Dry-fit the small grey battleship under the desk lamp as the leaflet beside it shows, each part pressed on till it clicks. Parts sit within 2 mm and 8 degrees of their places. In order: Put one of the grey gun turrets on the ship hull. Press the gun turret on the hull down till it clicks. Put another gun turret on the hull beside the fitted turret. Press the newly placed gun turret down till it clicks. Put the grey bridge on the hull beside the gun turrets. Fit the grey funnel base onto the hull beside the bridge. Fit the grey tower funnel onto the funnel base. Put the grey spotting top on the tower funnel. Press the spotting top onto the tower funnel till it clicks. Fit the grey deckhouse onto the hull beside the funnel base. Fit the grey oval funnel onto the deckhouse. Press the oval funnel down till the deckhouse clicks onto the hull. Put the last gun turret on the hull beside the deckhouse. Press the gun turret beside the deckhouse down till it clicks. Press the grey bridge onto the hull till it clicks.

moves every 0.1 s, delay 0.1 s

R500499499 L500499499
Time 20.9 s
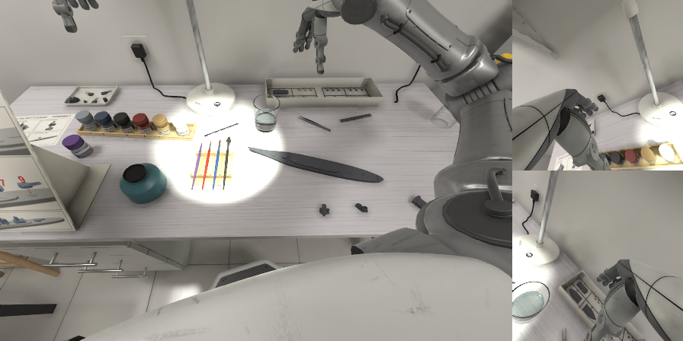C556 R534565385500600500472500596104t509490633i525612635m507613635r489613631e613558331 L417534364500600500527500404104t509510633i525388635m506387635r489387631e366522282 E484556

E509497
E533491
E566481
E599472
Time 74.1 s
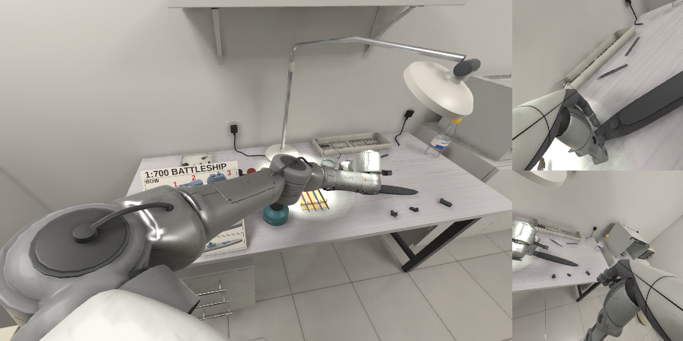C542 R639570299500600500557500582104t509490633i525612635m507613635r489613631e647563204 L599655401500600500492500400008t517467623i518432624m507453577r489456569e517585337 E534541

L497497498r500500502
L497493498m500500502
L495491499r500500501
L491492499
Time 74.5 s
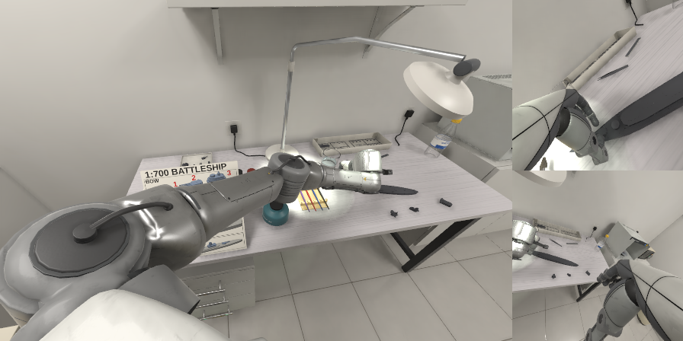C542 R639570299500600500557500582104t509490633i525612635m507613635r489613631e647563204 L599653401500600500492500400008t517467622i518431624m507453580r489456571e516584338 E534541

L488494500
L488495500
L492496499
hold
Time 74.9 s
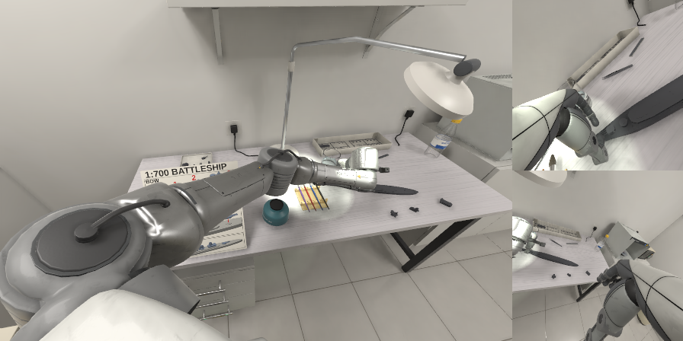C542 R639570299500600500557500582104t509490633i525612635m507613635r489613631e647563203 L595651401500600500492500400008t517467622i518431624m507453580r489456571e510584343 E534541

L498499499
hold
hold
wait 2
L499499500
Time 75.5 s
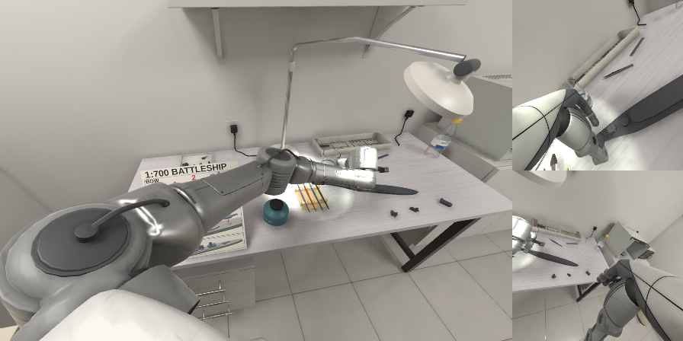C542 R639570299500600500557500582104t509490633i525612635m507613635r489613631e647563203 L594651401500600500492500400008t517467622i518431624m507453580r489456571e509584344 E534541

hold
hold
hold
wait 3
L504501499500501500500t500497500i500503500
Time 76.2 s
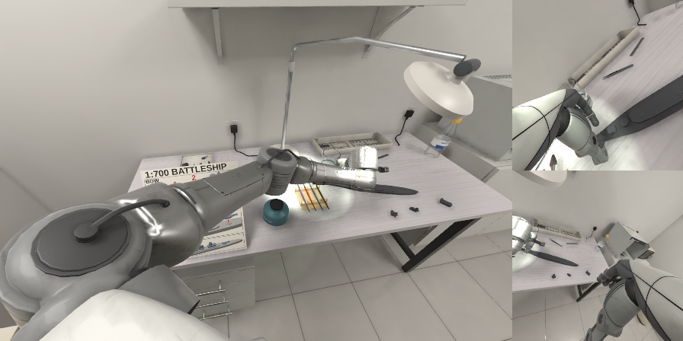C542 R639570299500600500557500582104t509490633i525612635m507613635r489613631e647563203 L595651402500600500492500400008t517467622i518431624m507453580r489456571e509584343 E534541

L509503498t501496500i501505500
L507501498500501499500
L501499498t501496500i501505500
L497501499t500496500i500505500
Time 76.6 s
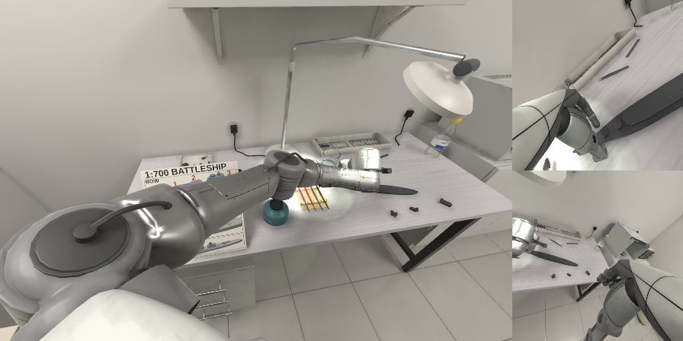C542 R639570299500600500557500582104t509490633i525612635m507613635r489613631e647563204 L598652402500600500491500400002t517463622i519436624m507453580r489456571e513584340 E534541

L497503500t500496500i500505500
L498503499t500496500i500505500
L499502498t501496501i501505500
L498502498t501496501
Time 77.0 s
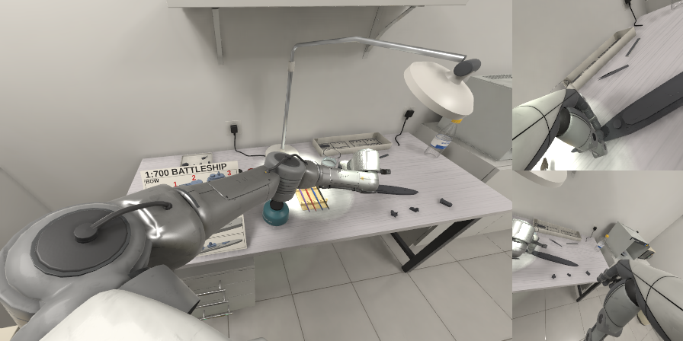C542 R639570299500600500557500582104t509490633i525612635m507613635r489613631e647563204 L598654401501600500491500400000t518458622i519442624m507453580r489456571e514585339 E534541

L498502499t500499500i500501500
Lt500496498i500504498m500500498r500500499
Lm500500497r500500497
Lm500500496
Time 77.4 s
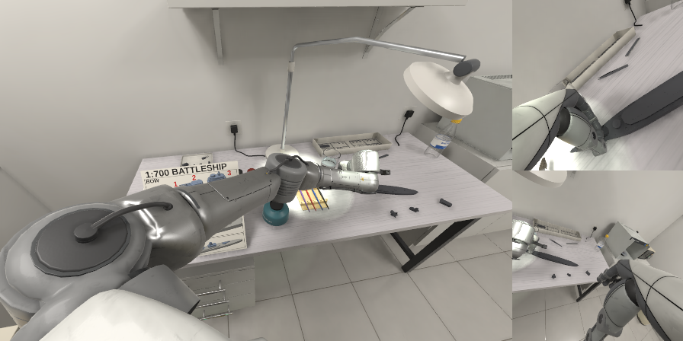C542 R639570299500600500557500582104t509490633i525612635m507613635r489613631e647563204 L598654402501600500491500400000t518457622i520444623m507453579r489456570e515585339 E534541

Lm500500497r500500497
Lm500500497r500499497
hold
hold
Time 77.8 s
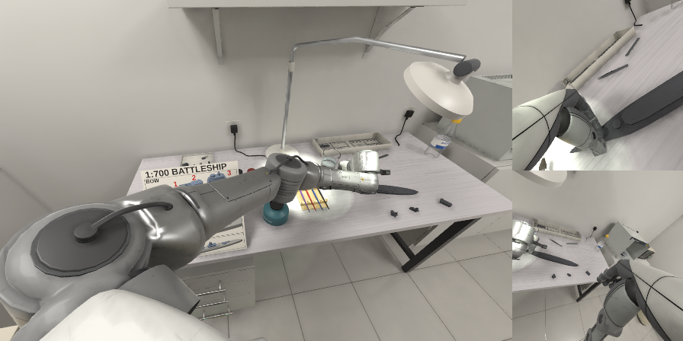C542 R639570299500600500557500582104t509490633i525612635m507613635r489613631e647563204 L598654402501600500491500400000t518457622i520444623m507453575r489456566e515585339 E534541

L498498498
L498496498e502496500
L497493499
L497489499
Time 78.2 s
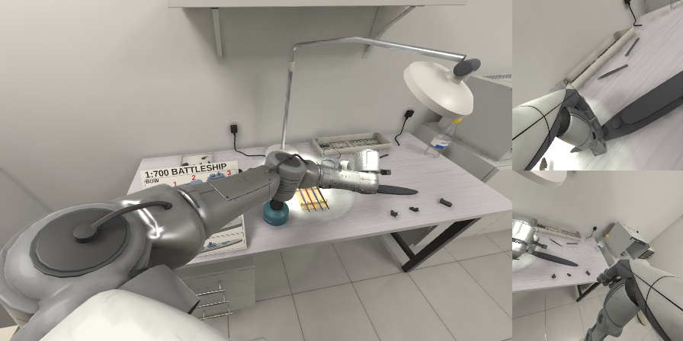C542 R639570299500600500557500582104t509490633i525612635m507613635r489613631e647563204 L598653401501600500491500400000t518457622i520444624m507453574r489455566e514583340 E534541

L495485498500498500500
L492480498500494500500
L484473494500487500500
L477468491500480500500
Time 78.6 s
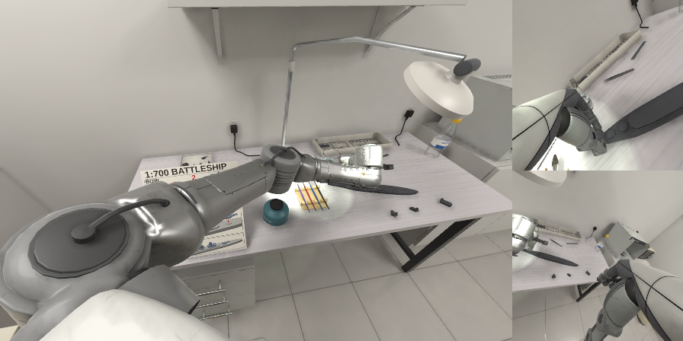C542 R639570299500600500557500582104t509490633i525612635m507613635r489613631e647563204 L596647401501600500497500400000t518457622i520444624m507453574r489455566e511581343 E534541

L475471488500480500500i501503499
L478477487499483501500t501497499e495492506
L484484491499488501500e499493503
L489490495499493501500e501496501
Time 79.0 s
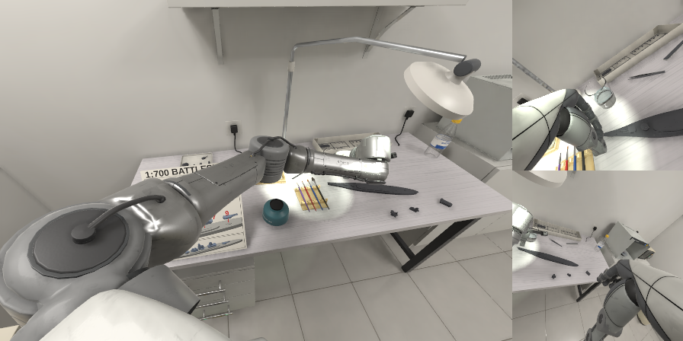C542 R639570299500600500557500582104t509490633i525612635m507613635r489613631e647563203 L587636396501600501524500403000t518457622i520444624m507453574r489455566e505578349 E534541

L494495497t500498499e503499499
L497497498500499501500i500502498e504499498
hold
hold
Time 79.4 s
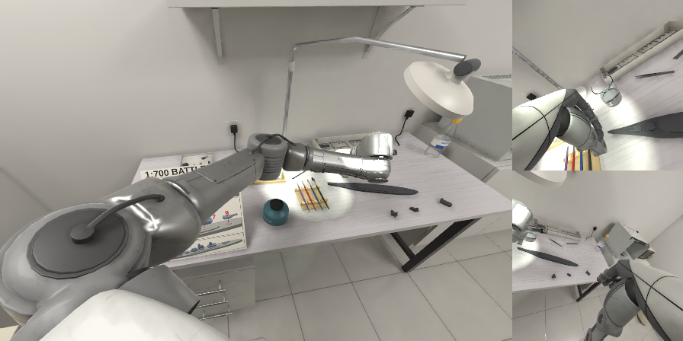C542 R639570299500600500557500582104t509490633i525612635m507613635r489613631e647563204 L585634395500600501528501404000t518457622i520444623m507453574r489455566e504576350 E534541

B500500499
B500500491
B500500476
L499499499 B501499459
B501499446
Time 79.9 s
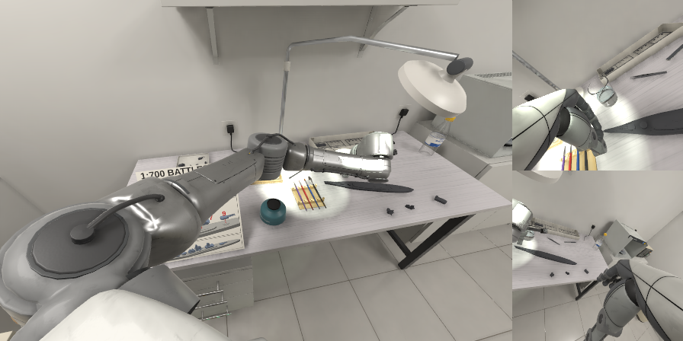C542 R639570299500600500557500582104t509490633i525612635m507613635r489613631e648563203 L585634395500600500528500404000t518457622i520444623m507453574r489455566e505576349 E534541

B501498438
B501498434
B501499436
B501499443
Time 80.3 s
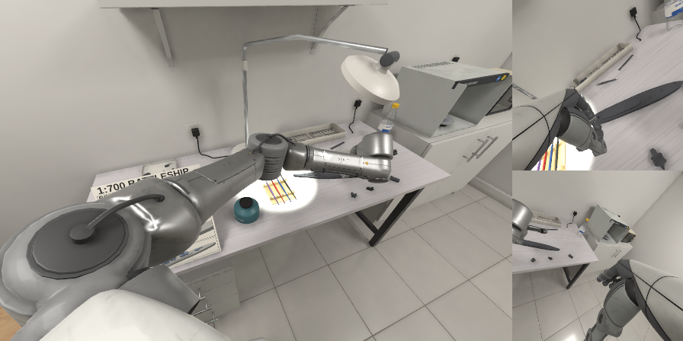C542 R639570299500600500557500582104t509490633i525612635m507613635r489613631e647563203 L585634395500600500528500404000t518457622i520444623m507453574r489455566e504576349 E534541

B500499455
B500499470
B500500487
hold
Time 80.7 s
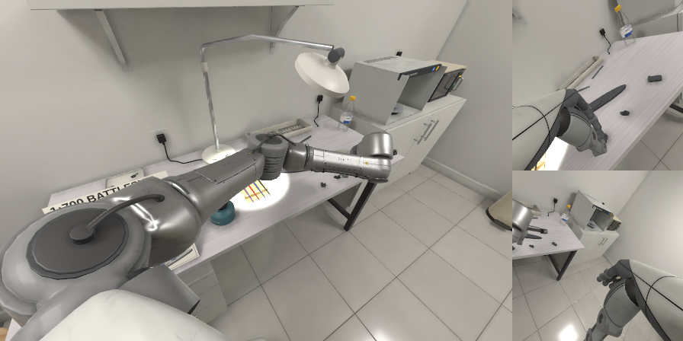C542 R638570299500600500557500582104t509490633i525612635m507613635r489613631e647563204 L585634396500600501528501404000t518457622i520444623m507453574r489455566e504576350 E534541

hold
hold
hold
hold
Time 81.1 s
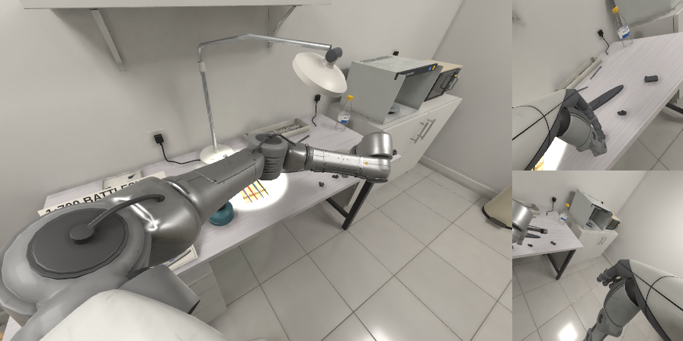C542 R639570299500600500557500582104t509490633i525612635m507613635r489613631e647563203 L585634395500600500528500404000t518457622i520444623m507453574r489455566e504576349 E534541

hold
hold
L487498501500496500500
L475497502500491500500t500499499
